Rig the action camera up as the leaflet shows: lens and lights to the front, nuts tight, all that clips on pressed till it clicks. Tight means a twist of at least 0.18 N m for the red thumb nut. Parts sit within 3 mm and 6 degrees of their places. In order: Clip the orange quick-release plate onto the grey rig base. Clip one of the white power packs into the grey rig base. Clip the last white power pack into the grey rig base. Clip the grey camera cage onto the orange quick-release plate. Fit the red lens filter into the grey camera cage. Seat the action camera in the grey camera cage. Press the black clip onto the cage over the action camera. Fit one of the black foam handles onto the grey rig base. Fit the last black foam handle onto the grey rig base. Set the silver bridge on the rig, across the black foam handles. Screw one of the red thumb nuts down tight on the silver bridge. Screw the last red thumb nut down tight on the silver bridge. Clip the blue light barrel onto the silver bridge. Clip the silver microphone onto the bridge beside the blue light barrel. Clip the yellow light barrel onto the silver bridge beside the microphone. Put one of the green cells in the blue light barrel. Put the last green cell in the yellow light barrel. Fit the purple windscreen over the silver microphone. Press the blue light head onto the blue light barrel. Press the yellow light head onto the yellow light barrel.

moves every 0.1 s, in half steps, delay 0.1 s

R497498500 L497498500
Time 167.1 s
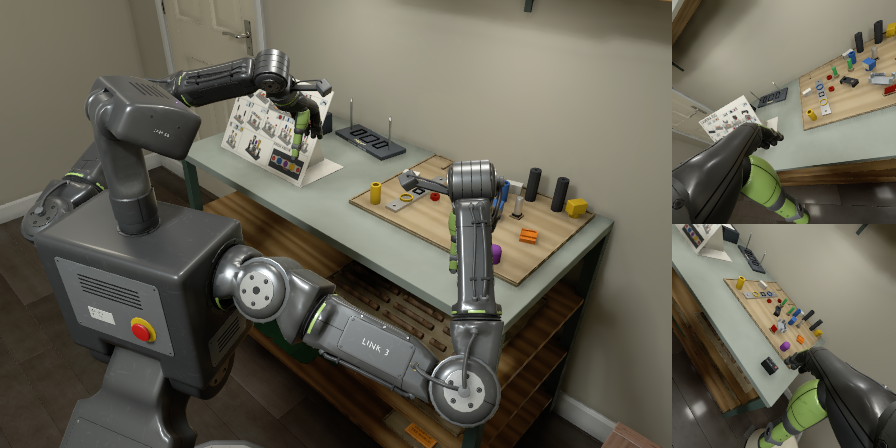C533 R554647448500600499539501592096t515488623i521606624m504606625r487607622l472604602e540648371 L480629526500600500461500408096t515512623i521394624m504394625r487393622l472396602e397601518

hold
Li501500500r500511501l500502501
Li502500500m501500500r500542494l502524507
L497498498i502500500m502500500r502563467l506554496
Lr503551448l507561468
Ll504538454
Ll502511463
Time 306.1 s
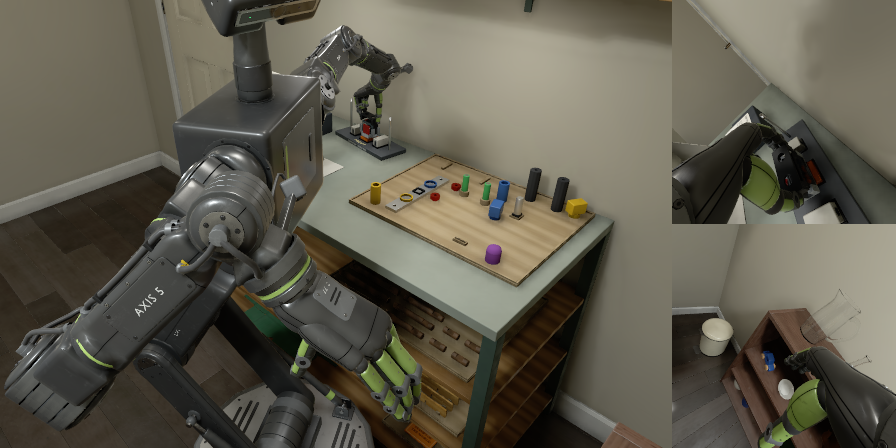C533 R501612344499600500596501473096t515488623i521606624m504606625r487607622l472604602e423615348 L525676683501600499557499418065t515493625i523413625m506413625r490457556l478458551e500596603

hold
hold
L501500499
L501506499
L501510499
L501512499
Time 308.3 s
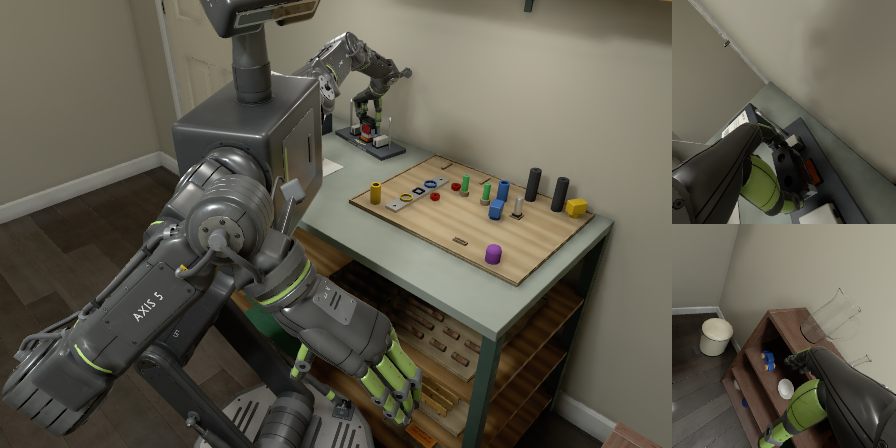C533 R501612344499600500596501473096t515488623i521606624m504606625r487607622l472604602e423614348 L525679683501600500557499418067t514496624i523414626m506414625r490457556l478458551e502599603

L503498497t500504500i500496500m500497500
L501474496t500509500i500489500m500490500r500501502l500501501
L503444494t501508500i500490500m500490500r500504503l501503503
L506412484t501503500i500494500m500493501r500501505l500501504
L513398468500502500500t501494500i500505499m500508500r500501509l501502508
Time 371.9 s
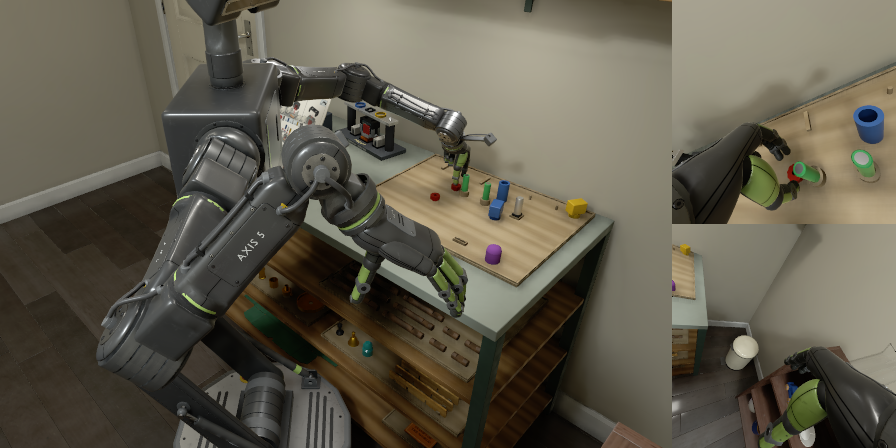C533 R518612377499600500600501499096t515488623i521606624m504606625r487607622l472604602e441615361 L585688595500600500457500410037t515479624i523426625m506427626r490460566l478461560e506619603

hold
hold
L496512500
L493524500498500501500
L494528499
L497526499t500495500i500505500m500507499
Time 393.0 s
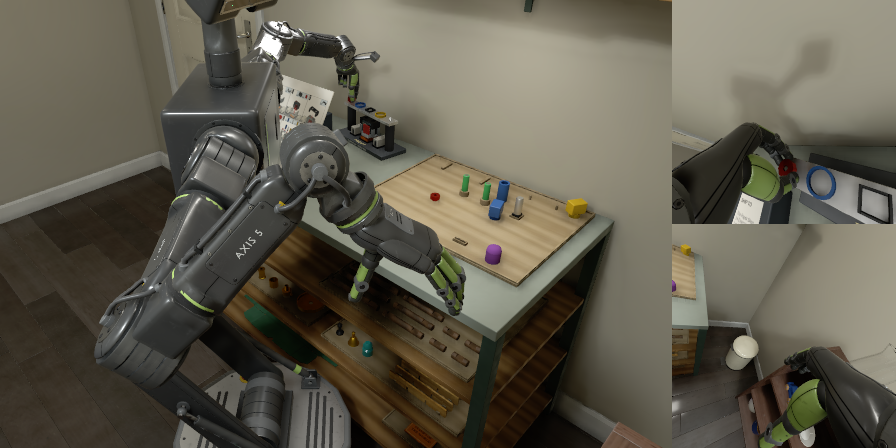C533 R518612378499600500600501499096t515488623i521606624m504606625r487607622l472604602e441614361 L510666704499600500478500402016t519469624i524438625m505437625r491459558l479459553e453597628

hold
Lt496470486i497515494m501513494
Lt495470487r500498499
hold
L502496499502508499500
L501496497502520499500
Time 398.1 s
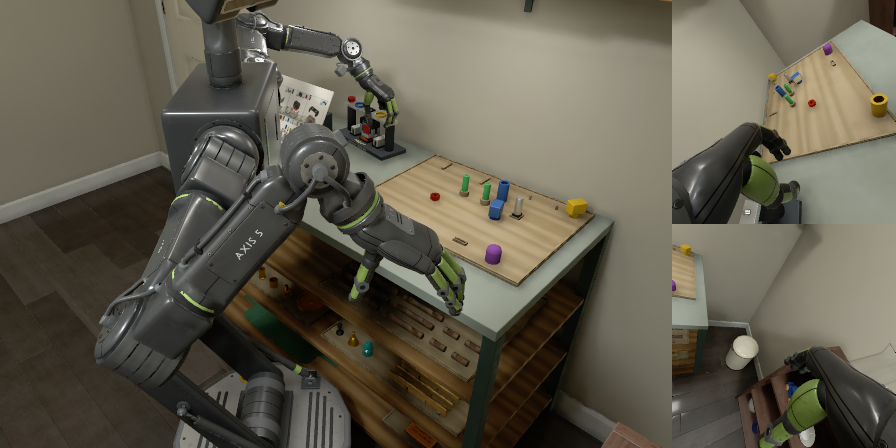C533 R518612378499600500600501499096t515488623i521606624m504606625r487607622l472604602e441614361 L528659629500600500410500543038t515480625i524427625m506427625r490460566l478461560e437592626

B508491500
B519480500
B529471500
B533467500
B531468500
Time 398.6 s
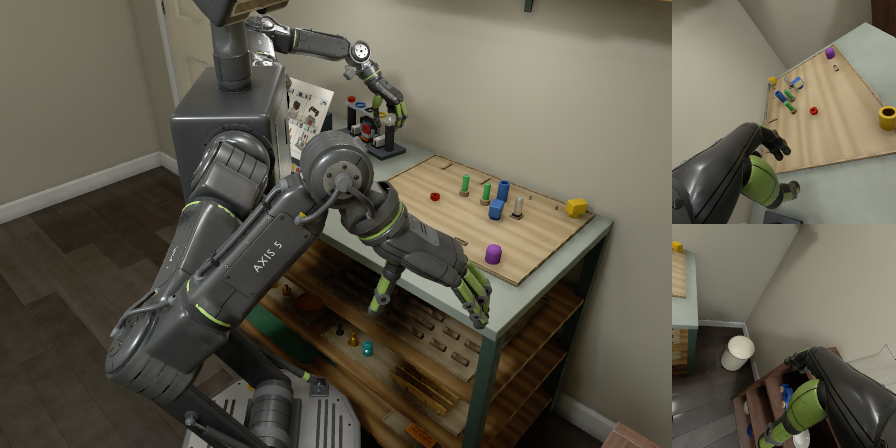C533 R526612368499600500600501499096t515488623i521606624m504606625r487607622l472604602e448614354 L537659620500600500410500543038t515480625i524427625m506427625r490460566l478461560e445592619

B524476501
B512488501
hold
hold
hold
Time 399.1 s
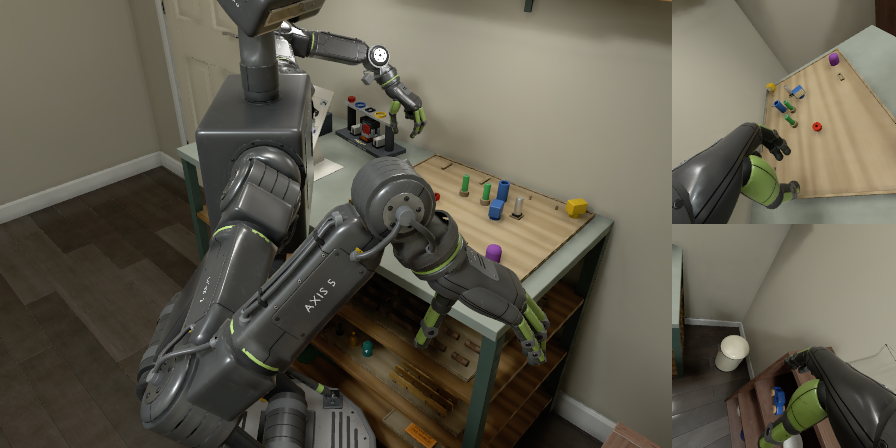C533 R535612359499600500600501499096t515488623i521606624m504606625r487607622l472604602e459615343 L545658611500600500410500543038t515480625i524427625m506427625r490460566l478461560e454591608

hold
hold
hold
hold
hold
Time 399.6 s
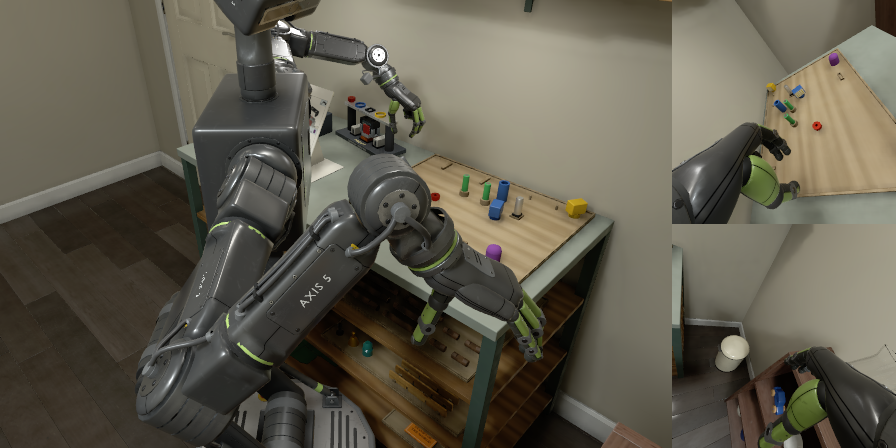C533 R535612359499600500600501499096t515488623i521606624m504606625r487607622l472604602e459614343 L545658611500600500410500543038t515480625i524427625m506427625r490460566l478461560e454592608

L508516490498498501500
L522532472
L539548449
L551556430
L557562422
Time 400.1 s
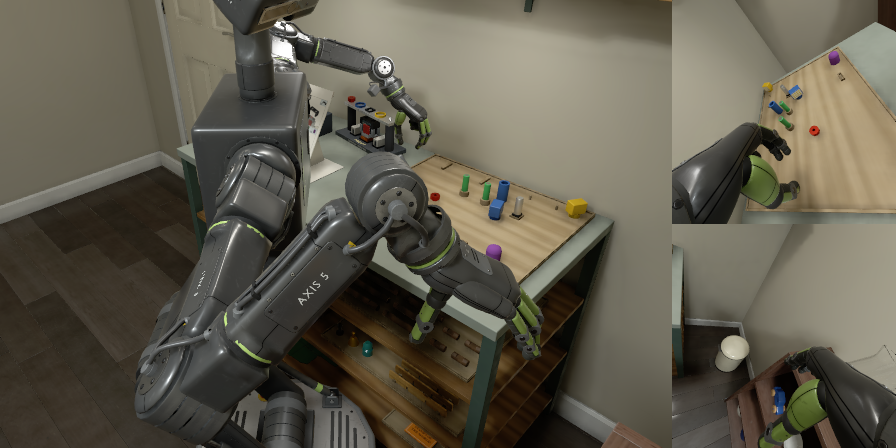C533 R535612360499600500600501499096t515488623i521606624m504606625r487607622l472604602e459614343 L551667603499600499410499543038t515480625i524427625m506427625r490460566l478461560e459594609

L558562419500500500500
L555560423
L550556429
L531550452
L514542477
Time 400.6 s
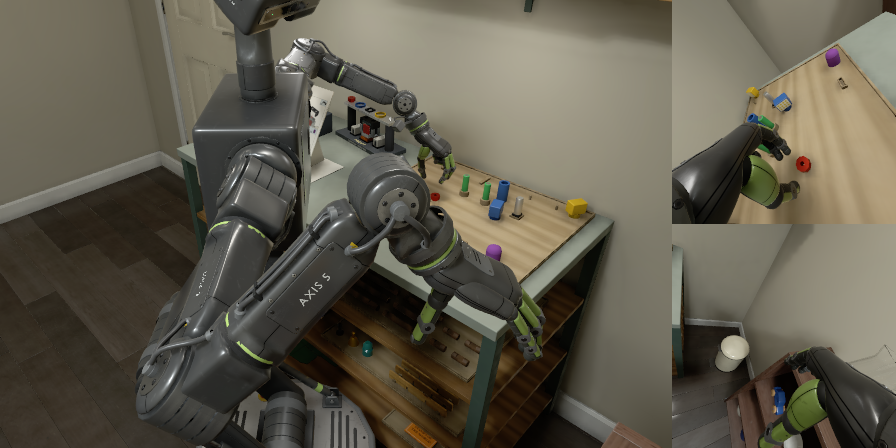C533 R535612360499600500600501499096t515488623i521606624m504606625r487607622l472604602e459614343 L566685582498600499410499543038t515480625i524427625m506427625r490460566l478461560e478606609

L503524493
hold
hold
hold
hold
hold
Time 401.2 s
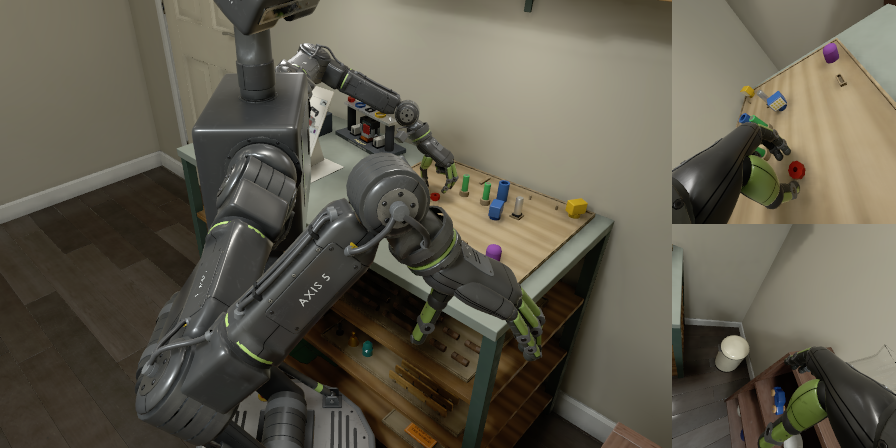C533 R535612360499600500600501499096t515488623i521606624m504606625r487607622l472604602e459614343 L566688581499600499410499543038t515480625i524427625m506427625r490460566l478461560e480608609

hold
L498498501
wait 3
L501512497
L501526494499500498500
L500530496
L497526499t500493500i500506500m500506500
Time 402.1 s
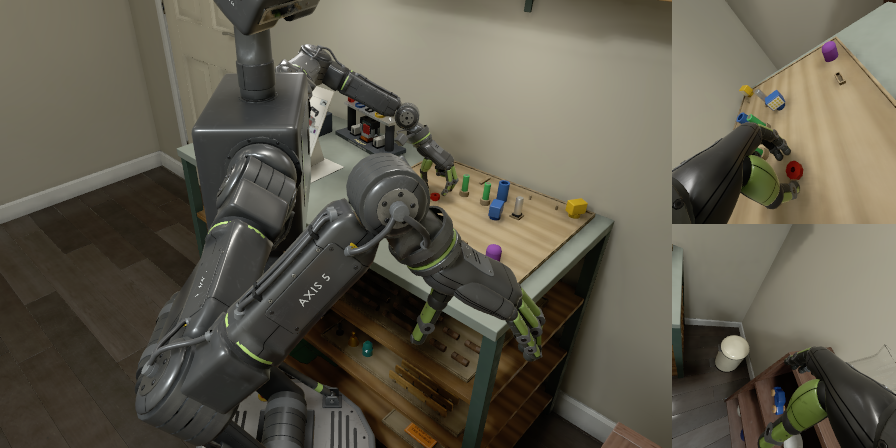C533 R535612360499600500600501499096t515488623i521606624m504606625r487607622l472604602e459614343 L567691581499600499410500543038t515480625i524427625m506427625r490460566l478461560e480609609

L498514501t500487500i500512500m500512500
Lt500491500i500509500m500509500
L499500498t500493498i500503499m500503498r500500499l501500499
Lt501487496i499504498m500505497r500500497l501500498
Lt502479493i498508497m500508496l501500497
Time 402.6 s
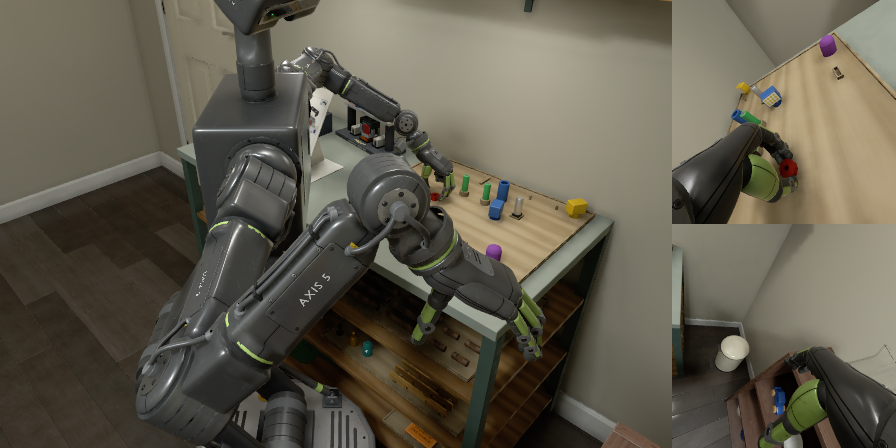C533 R535612360499600500600501499096t515488623i521606624m504606625r487607622l472604602e459614343 L566694581500600499409500542022t515472625i524435626m506435626r490460566l479461560e481610608

L500494500t502481494r500500497
L499470503i499510497m499509497r500500497l501500497
L497444514r500500497
L484438550500492500500r500500497l500500498
L470440587500482500500r500500497l500500498
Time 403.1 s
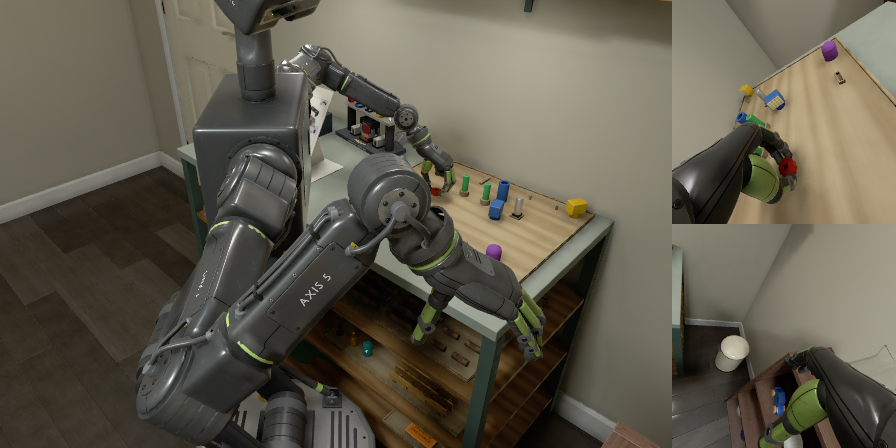C533 R535612360499600500600501499096t515488623i521606624m504606625r487607622l472604602e459614343 L566689582500600499409500542019t515469624i524435625m506435625r490460561l479461555e479608609

L462446609500478500500
L460450617500478500500r500499497l500499498
L458454618500478500500
L460454617500478500500
L462454616500478500500t501482494r499499499l500499499e467486497
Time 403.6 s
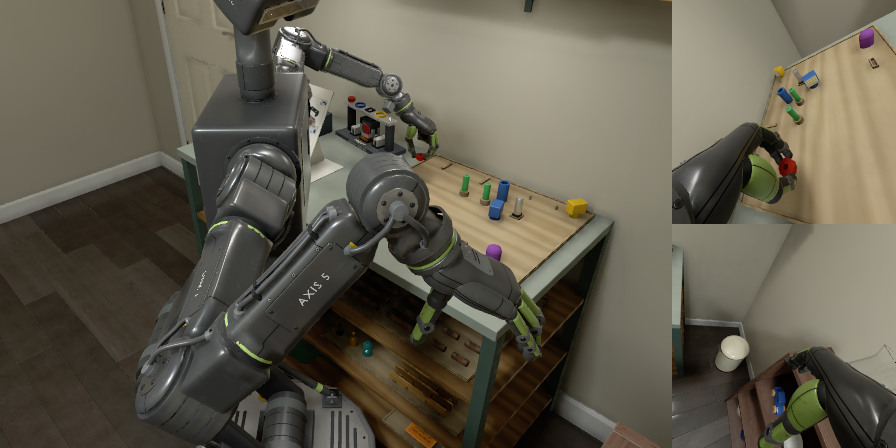C533 R535612360499600500600501499096t515488623i521606624m504606625r487607622l472604602e459614343 L557674610500600499403500524019t515469624i524435625m505436625r490460557l479460552e466596610

L460454617501478502500e475494497
L458454618501476502500
L460454617500476500500r500498499l500499499
L462456613500478500500
L465460602500480500500
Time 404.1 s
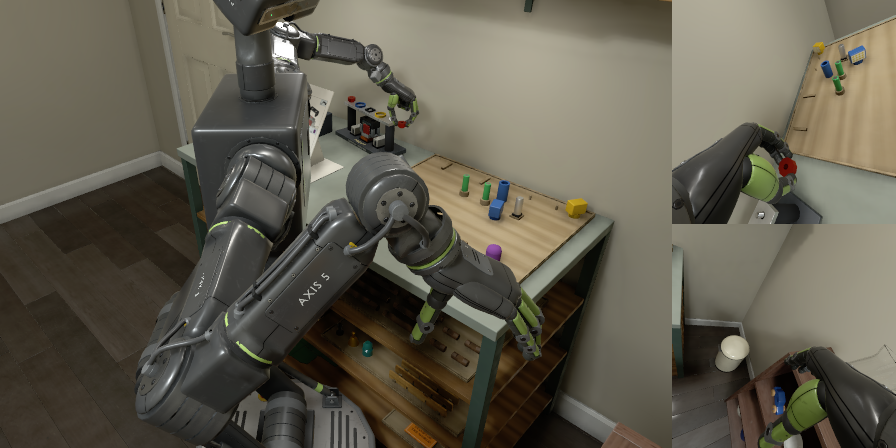C533 R535612360499600500600501499096t515488623i521606624m504606625r487607622l472604602e459614343 L546662643500600499400500503019t515469624i524435625m505435625r490458556l478459551e460594609

L475484573501486502500
L486508542501492502500
L496510517
L499502503
hold
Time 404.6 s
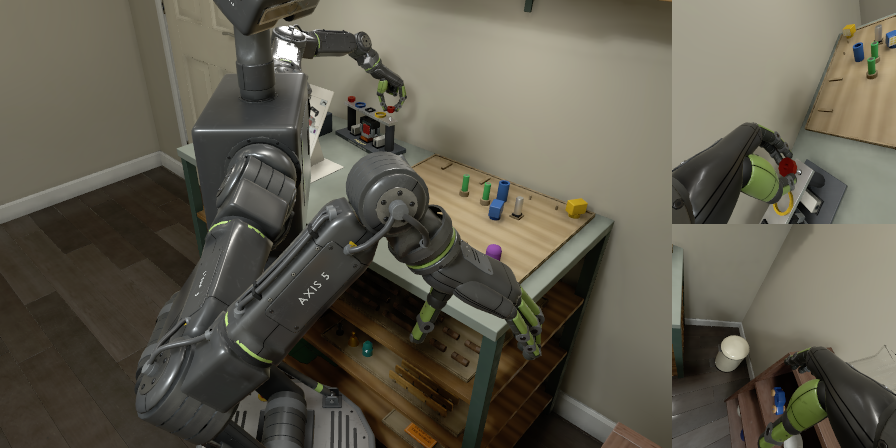C533 R535612360499600500600501499096t515488623i521606624m504606625r487607622l472604602e459615343 L540659660500600498400500492019t515469624i524435625m505435625r490457556l478458551e464597610

L499498498
hold
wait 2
L502498496
hold
hold
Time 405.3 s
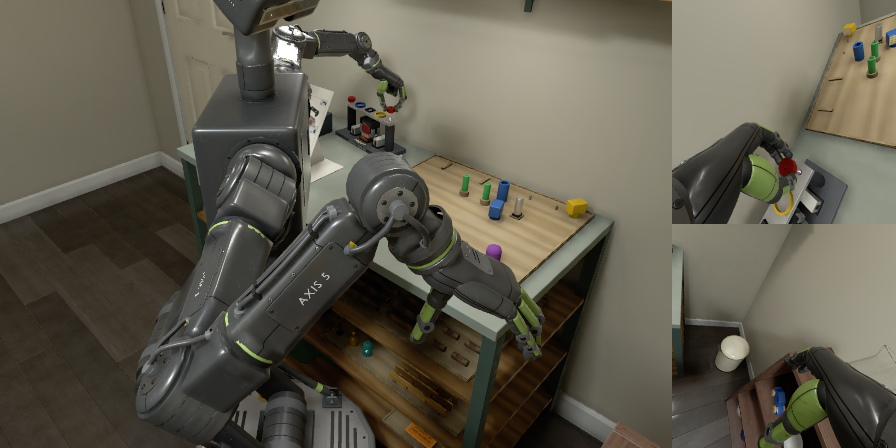C533 R535612360499600500600501499096t515488623i521606624m504606625r487607622l472604602e459614343 L540659660500600499400500492019t515469624i524435625m505435625r490457556l478458551e464597610

L500498500
hold
L499502498
L499508498
L499512498
L500512500
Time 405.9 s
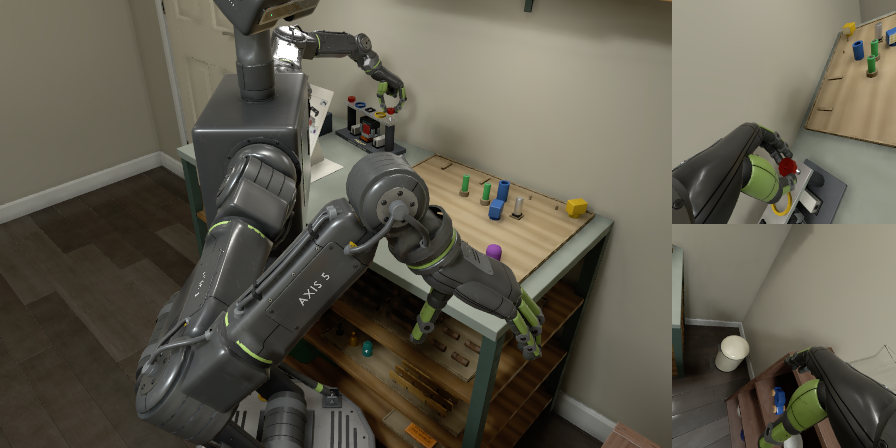C533 R535612360499600500600501499096t515488623i521606624m504606625r487607622l472604602e459614343 L540661660500600499400500492019t515469624i524435625m505435625r490457556l478458551e464597610

L500512500
L501512497
L501508497
hold
hold
